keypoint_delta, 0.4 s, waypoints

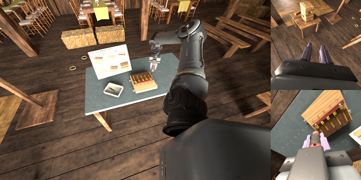R 170 601 723, 0 100 0, -97 0 23, 31. L -341 553 -734, -71 61 35, 45 0 89, 30. Head -81 53. Camera 821, 0 80 60, 100 0 0

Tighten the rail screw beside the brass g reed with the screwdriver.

R505499501465501524533500476 L500500500500500500500500501
